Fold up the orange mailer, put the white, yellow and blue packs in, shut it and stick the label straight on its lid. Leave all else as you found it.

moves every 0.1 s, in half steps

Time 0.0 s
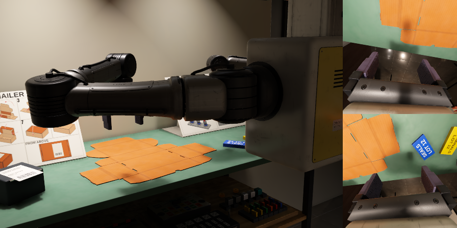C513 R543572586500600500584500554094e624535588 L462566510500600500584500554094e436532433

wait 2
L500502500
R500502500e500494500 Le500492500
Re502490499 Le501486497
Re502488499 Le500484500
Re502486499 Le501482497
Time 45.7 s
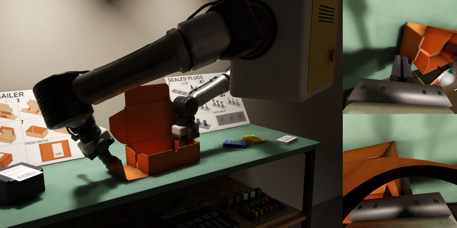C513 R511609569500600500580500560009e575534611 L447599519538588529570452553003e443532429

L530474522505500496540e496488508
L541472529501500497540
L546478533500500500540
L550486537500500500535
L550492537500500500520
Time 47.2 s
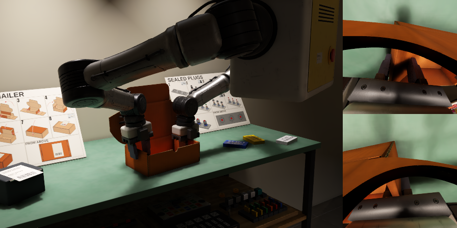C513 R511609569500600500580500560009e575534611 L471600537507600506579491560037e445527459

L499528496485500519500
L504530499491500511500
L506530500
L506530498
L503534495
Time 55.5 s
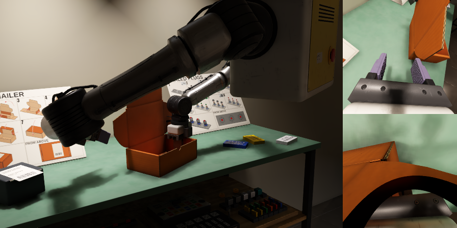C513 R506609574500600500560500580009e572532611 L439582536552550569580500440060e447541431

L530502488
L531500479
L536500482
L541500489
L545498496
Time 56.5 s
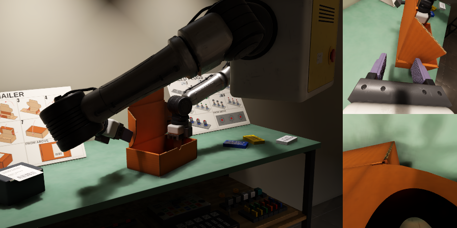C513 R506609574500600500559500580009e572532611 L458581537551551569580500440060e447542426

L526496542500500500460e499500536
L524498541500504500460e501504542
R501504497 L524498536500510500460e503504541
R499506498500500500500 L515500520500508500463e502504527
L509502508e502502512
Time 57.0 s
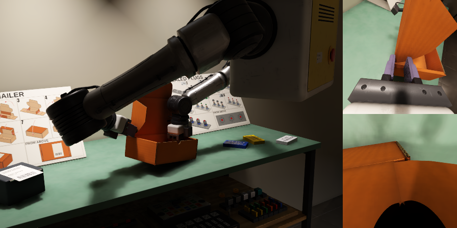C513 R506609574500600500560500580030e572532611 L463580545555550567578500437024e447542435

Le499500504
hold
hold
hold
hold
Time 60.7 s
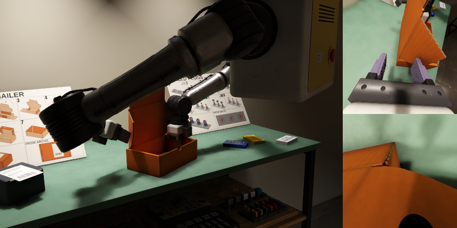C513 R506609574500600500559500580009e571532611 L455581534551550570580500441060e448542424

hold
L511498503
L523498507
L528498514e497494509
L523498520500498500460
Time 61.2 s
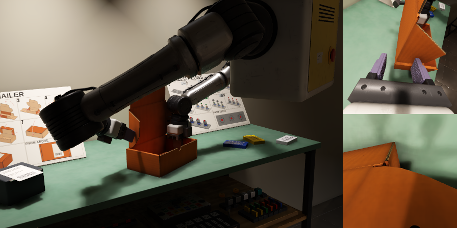C513 R506609574500600500559500580009e571532611 L459581537551550570581500441060e447541425

L519496527500498500460
L521496531500502500460
L520496536500506500460
L517498534500510500460
L511500522500508500460
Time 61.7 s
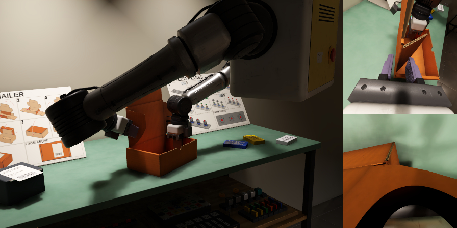C513 R506609574500600500559501580009e572532611 L464580545554550567577500437027e447542433

hold
hold
hold
L500500500
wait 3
R502510499500500500521
hold
hold
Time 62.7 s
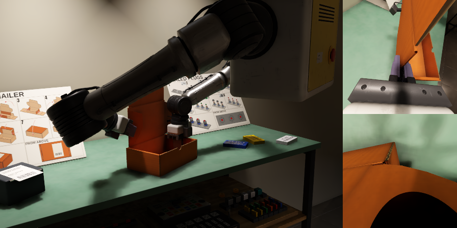C513 R506609574500600500559500580009e572532611 L464580545555550567577500437005e448542434

hold
hold
hold
hold
hold
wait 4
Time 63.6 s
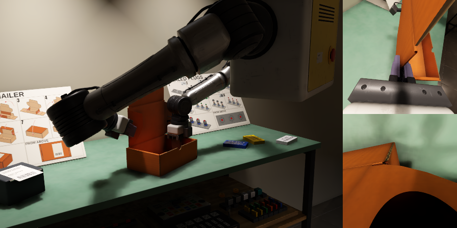C513 R506609574499600500559500580030e572532611 L464580545555550567577501437005e448542434

R504496499
R504476499
R500444500e502466514
R499410503
R505404509
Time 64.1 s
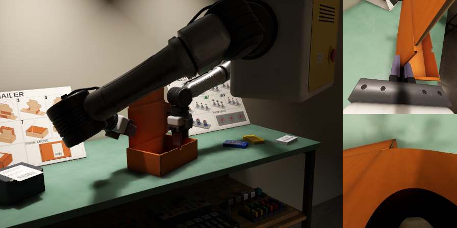C513 R506601573500600500559500580030e573526613 L465580545555550567577500437005e448543434

R521422519
R546452538499500498535
R572480561499498498500
R593498567500490500500e607474520
R605506559500480500500e614472514
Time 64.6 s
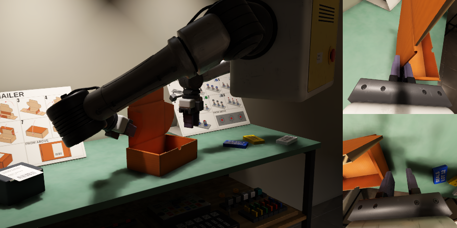C513 R520586585500600500557500582030e591517619 L464580545555550567577500437005e448542434

R611510546500468500500
R617514536500458500500
R620514533500454500500
R621514530499454498500
R619514531499452498500
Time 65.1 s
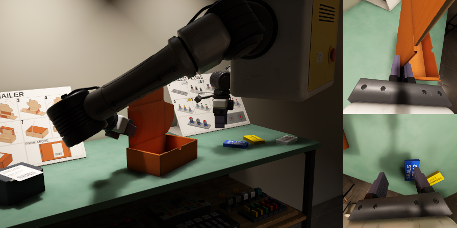C513 R552589596500600500524500597065e623510617 L464580545555550567577500437005e448542434

R619514529500452500500
R619512529500452500500
R619512531500452500500
R619512531500452500500
R619512531502452499500
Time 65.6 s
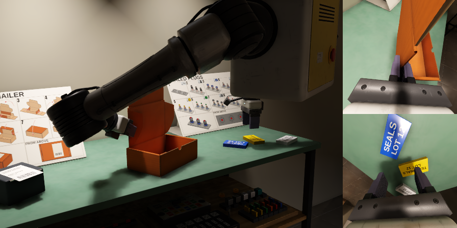C513 R583593604500600499479500598065e651501605 L464580545555550567577500437005e448542434

R621514530502452499500e578466443
R619514531500452500500
R619512529500454500500
R619512529499454498500
R603510528500458500500
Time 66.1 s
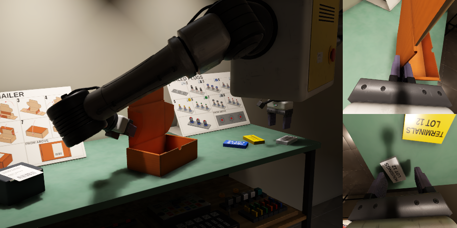C513 R616596612500600500440500580065e668491591 L464580545555550567577500437005e448542434

R574508520500468500500
R542504512500482500500e510492486
R516502505e508500491
hold
hold
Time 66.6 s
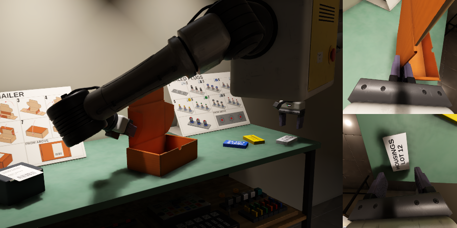C513 R627597615500600500429500570065e671488587 L464580545555550567577500437005e448542434

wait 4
R498500501
hold
hold
hold
R493512492
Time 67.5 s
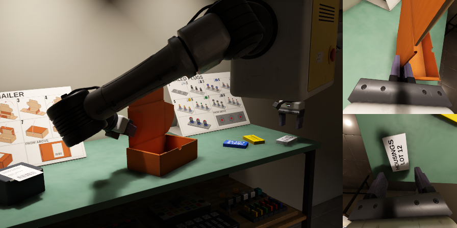C513 R626598615500600500429500570065e671488587 L464580545555550567577500437005e448542434

R485524486500498500497
R479538480
R476546478
R482548483502500499497
R491540490
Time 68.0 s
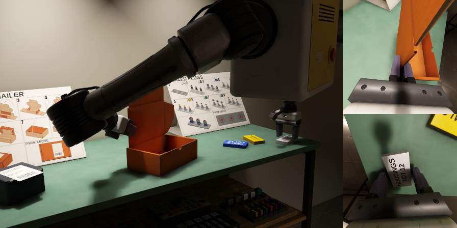C513 R621609610500600500428500570059e665494594 L464580545555550567577500437005e448542434

R497528497500500500500
R497518499500500500497
hold
R500502500500500500497
hold
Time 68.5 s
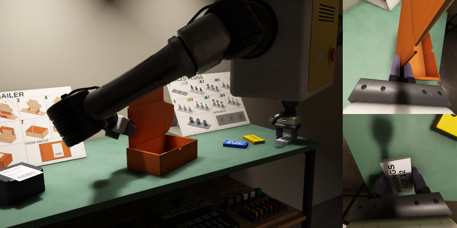C513 R621612609500600500428500570053e662496597 L464580545555550567577500437005e448542434

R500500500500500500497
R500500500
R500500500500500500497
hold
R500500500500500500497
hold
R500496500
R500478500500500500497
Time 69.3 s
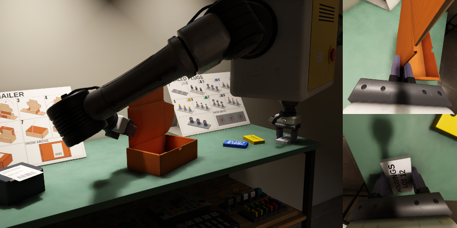C513 R621611610500600500428500570051e662496597 L464580545555550567577500437005e448542434

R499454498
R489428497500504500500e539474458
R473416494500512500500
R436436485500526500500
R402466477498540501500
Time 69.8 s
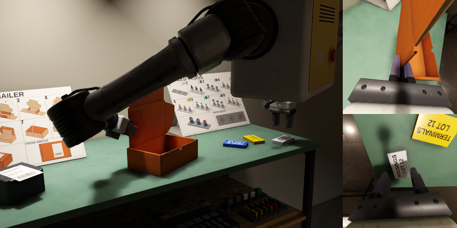C513 R615595608500600501435500576049e669491590 L465580545555550567577500437005e447543434

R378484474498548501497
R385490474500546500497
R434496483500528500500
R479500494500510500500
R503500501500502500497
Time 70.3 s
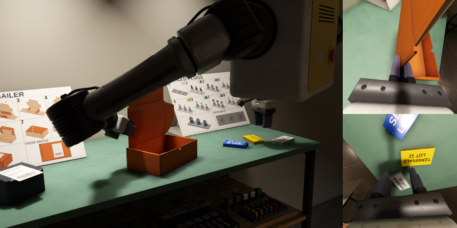C513 R593593603500600500461500592042e659498600 L464580545555550567577500437005e447542434

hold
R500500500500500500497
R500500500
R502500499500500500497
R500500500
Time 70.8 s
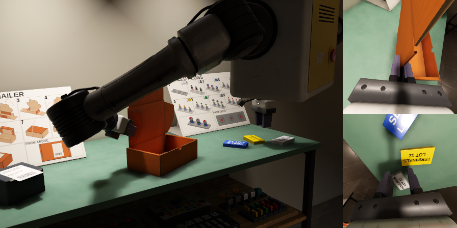C513 R593592603500600500461500592036e659498600 L464580545555550567577500437005e447543434

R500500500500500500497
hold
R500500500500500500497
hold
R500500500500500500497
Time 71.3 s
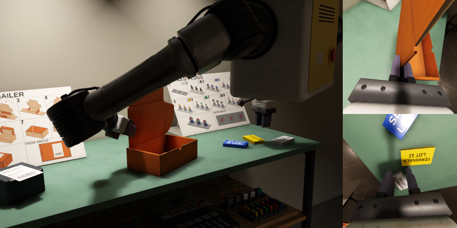C513 R593592603500600500461500592030e659498600 L464580545555550567577500437005e447543434

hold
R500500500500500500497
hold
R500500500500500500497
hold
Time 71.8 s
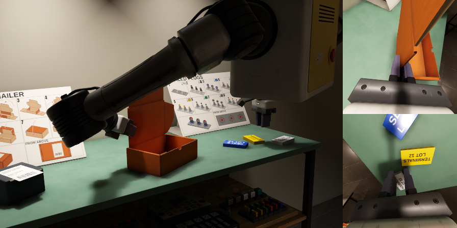C513 R593592603500600500461500592021e659498600 L464580545555550567577500437005e447543434

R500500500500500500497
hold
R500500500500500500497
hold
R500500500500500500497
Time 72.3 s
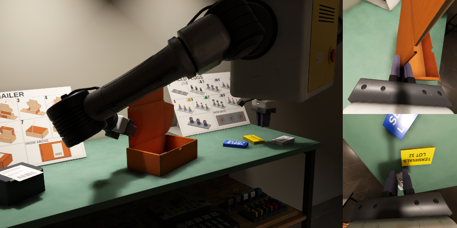C513 R593592603500600500461500592015e659498600 L464580545555550567577500437005e447543434

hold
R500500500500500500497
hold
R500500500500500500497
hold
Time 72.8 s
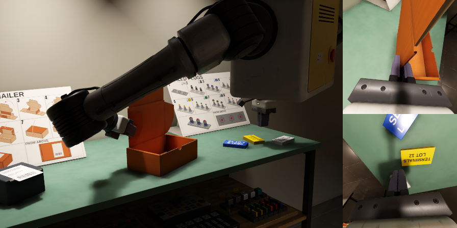C513 R593593603500600500461500592000e659498600 L464580545555550567577500437005e447543434

R503500501500498500540
R513502506500496500540
R529504512500492500540
R550508518500486500540
R566510521500480500540
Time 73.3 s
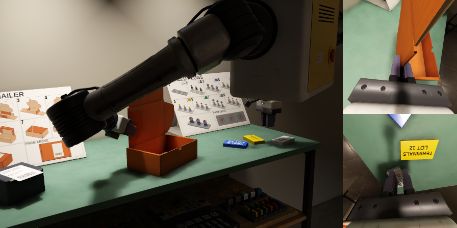C513 R601594606500600500454500589020e662496597 L464580545555550567577500437005e448543434

R573512525500476500540
R574512527500476500540
R574512527500478500500
R566510523500480500500e520484477
R548508518500484500500e515492482
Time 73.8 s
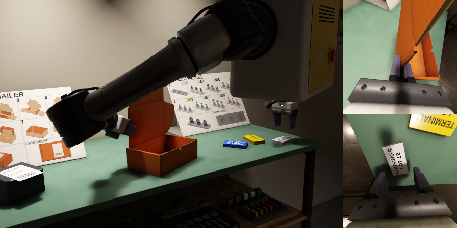C513 R620597612500600500437500577065e668489590 L464580545555550567577500437005e448543434

R529504512500490500500
R512502505
hold
hold
R491510492
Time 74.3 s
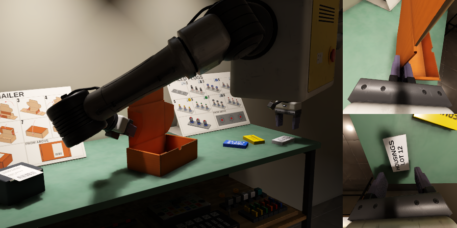C513 R622597613500600500435500576065e669489589 L464580545555550567577500437005e448543434

R485524486
R477538480
R476548476500500500497
R481548481
R491540490
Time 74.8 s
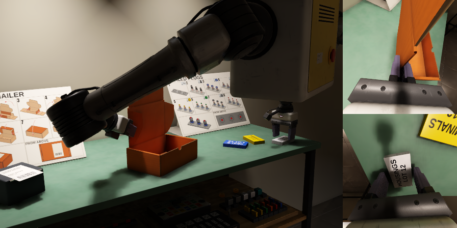C513 R617608608500600500434500576062e663495596 L464580545555550567577500437005e448543434

R497528497500500500497
R497518499
R500510500500500500497
hold
R500500500500500500497
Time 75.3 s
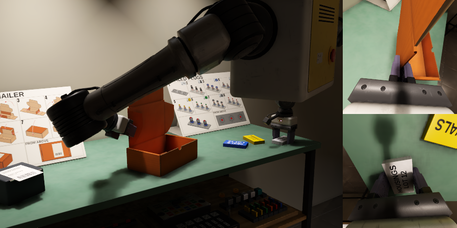C513 R617612608500600500434500576053e660497599 L464580545555550567577500437005e448543434

hold
R500498500500500500497
hold
R500500500500500500497
hold
R500500500500500500497
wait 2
R500496500500500500497
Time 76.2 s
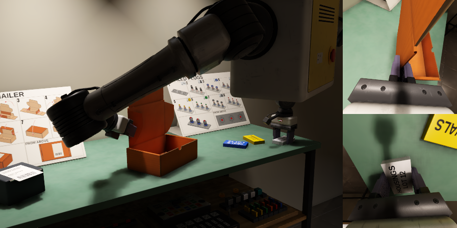C513 R617612608500600500435500576051e660497599 L464580545555550567577500437005e448543434

R500478500
R497456499
R489430499500504500500e538472462
R475416495500510500500e536474461
R441434487500524500500e513496487
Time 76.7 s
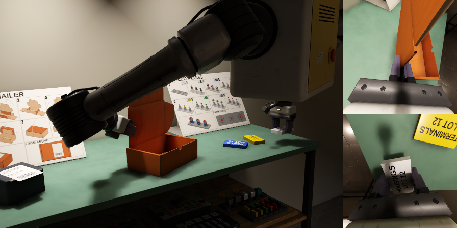C513 R614598608500600500437500578051e667492592 L464580545555550567577500437005e448543434

R407464479500538500500
R383482475500546500500
R378488472500550500500
R380492471500550500500
R380492473500550500500
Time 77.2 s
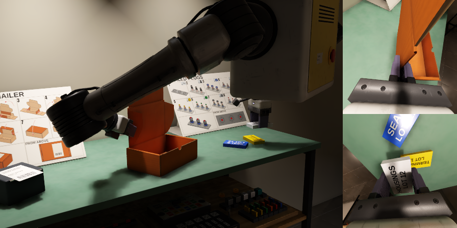C513 R585592601500600500473500596051e653501604 L464580545555550567577500437005e447543434

R378492474500550500500
R378490472501550502500
R380490472501550502500e386532545
R380492473498550501500e380526539
R376492475500550500500
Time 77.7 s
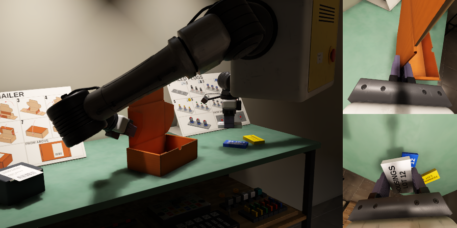C513 R556590594500600500515500599051e624510617 L464580545555550567577500437005e448542434

R378492472500550500500
R381492469500548500500
R386492465500544500500
R395494448501532502500
R404498430501518502500e388522486
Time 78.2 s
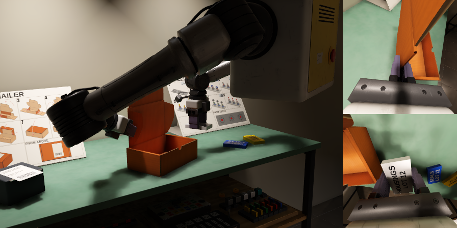C513 R522587584501600500556500583051e591518619 L464580545555550567577500437005e447543434

R414500416500508500500e385522476
R416500409e387522469
R419500406e390524460
R421502406e392520453
R424510409e401522446
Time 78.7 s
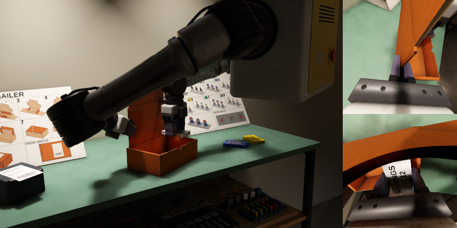C513 R499588560501600500559499581051e561524610 L464580545555550567577500437005e447543434

R429518418e413524444
R449524439e439522454
R472526465
R489518487
hold
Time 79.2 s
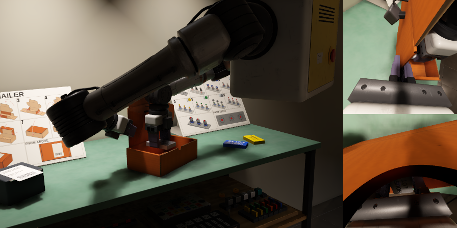C513 R487593546501600500559499581051e546529599 L464580545555550567577500437005e447543434

R500500500
hold
R500504500499500503490
R498524501500500500490
R498546501500500500490
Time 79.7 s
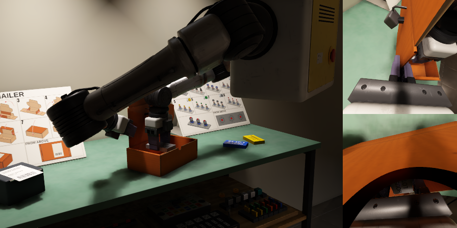C513 R487597546501600500559500581051e547530599 L464580545555550567577500437005e447543434

R496568499
R496578501500498500500
R498560501
R500532500500500500513
R500512500
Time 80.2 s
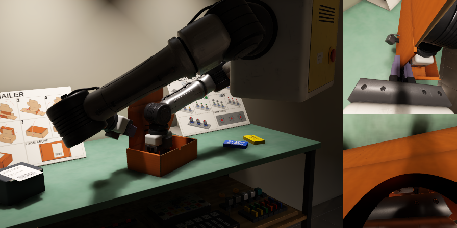C513 R487611546501600500559500581050e547539594 L464580545554551567577500437005e448543434

hold
hold
hold
hold
R500496500
R500478500e496482508
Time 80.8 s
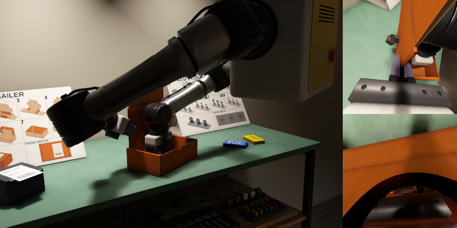C513 R487611546501600500559500581063e547539594 L464580545555551567577500437005e447543434

R499456503
R499424503
R501404502500500500500
R510408511
R521428525500500500503e521456533
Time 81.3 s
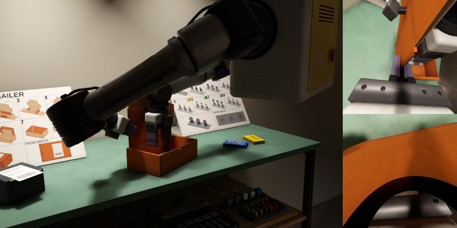C513 R488590547500600500559500581063e547529600 L464580545555550567577500437005e448543434

R544458551e548464545
R562482577e576474553
R576498591
R578500593
R578502593
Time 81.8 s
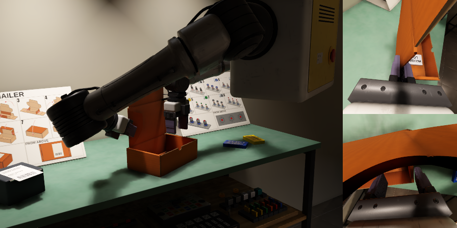C513 R505586569500600500559500581066e568522613 L464580545555550567577500437005e447543434

R578502593
R582504591500502500500e607476526
R586506584500506500500e607472520
R595510566499514498500
R604514550501522497500
